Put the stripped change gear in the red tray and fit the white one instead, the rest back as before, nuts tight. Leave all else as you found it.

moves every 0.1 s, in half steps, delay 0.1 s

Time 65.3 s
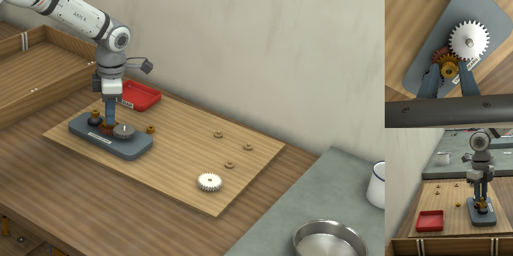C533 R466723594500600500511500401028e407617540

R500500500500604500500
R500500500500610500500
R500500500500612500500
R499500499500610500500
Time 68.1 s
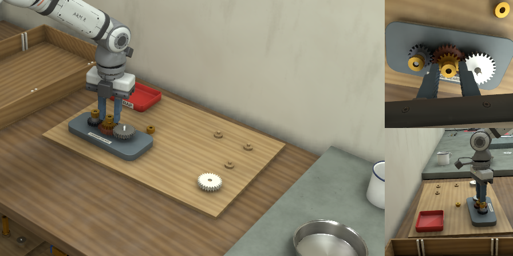C533 R466723594500600500596500472028e407617540

hold
hold
hold
hold
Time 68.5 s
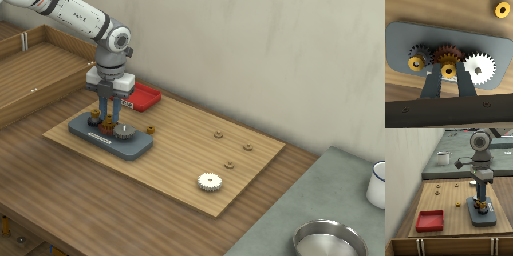C533 R466723594500600500596500472021e407617540

R500500500500494500500
R500500500500464500500
R500500500500432500500
R500500500500408500500
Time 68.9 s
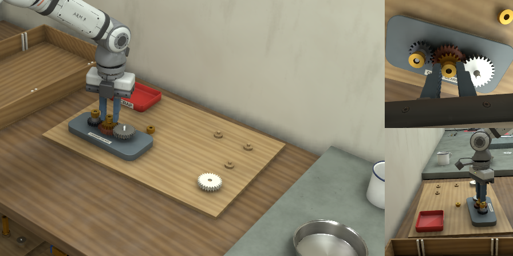C533 R466723594500600500600500498021e407617540

R500500500500394500500
R500500500501390499500
R500500500501390499500
R500500500500390500500
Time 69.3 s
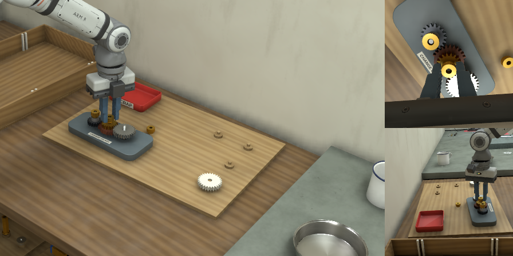C533 R466723594500600500578500563021e407617540

R500500500500390500500
R500500500501388499500
R500500500501388499500
R500500500500390500500
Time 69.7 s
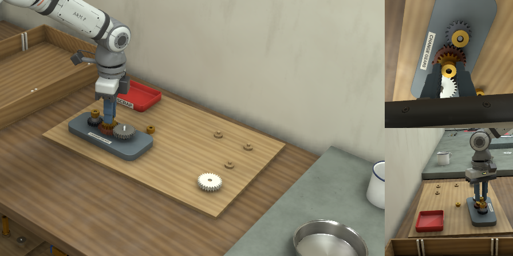C533 R466723594500600500506500600021e407617540

R500500500500390500500
R500500500500388500500
R500500500500388500500
R500500500500390500500
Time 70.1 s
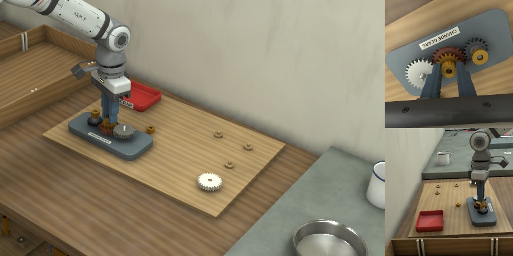C533 R466723594500600499430500572021e407617540

R500500500501390501500
R501500499501390501500
R501500499501390499500
R501500499501388499500
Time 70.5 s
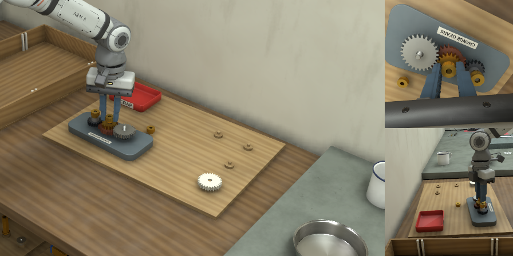C533 R466723594500600500400500498021e407617540

R501500499500388500500
R501500499500390500500
R501500499501390499500
R501500499501388499500
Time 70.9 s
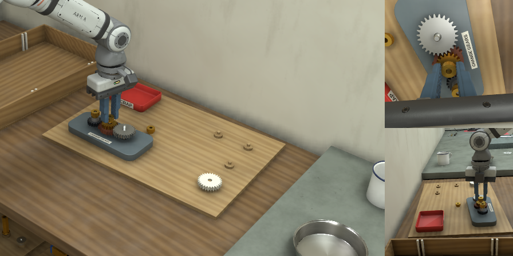C533 R466723594500600500434500424021e407617540

R501500499501390499500
R501500499501400499500
R501500499501416499510
R501500499500450500506
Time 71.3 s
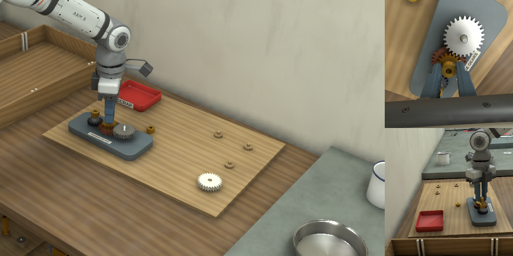C533 R466723594500600500506500400021e407617540

hold
hold
R499498501501500499500
hold
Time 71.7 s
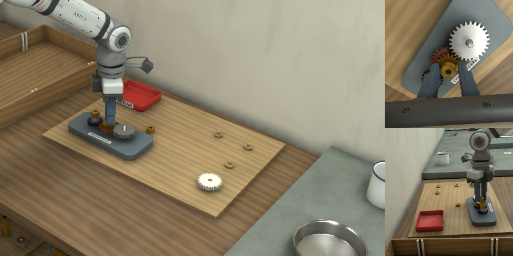C533 R466723594500600500520500402027e407617540

R500500500
hold
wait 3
R500500500500536500500
R500500500500572500500
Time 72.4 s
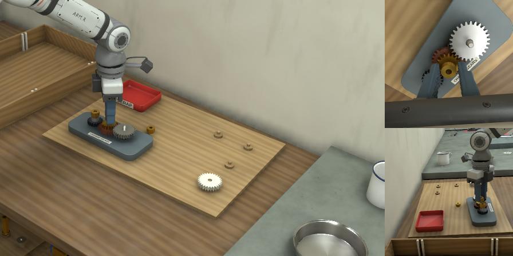C533 R466723594500600500517500402027e407617540

R500498500499594501500
R500498500499604501500
R500500500500610500500
R499500499500610500500
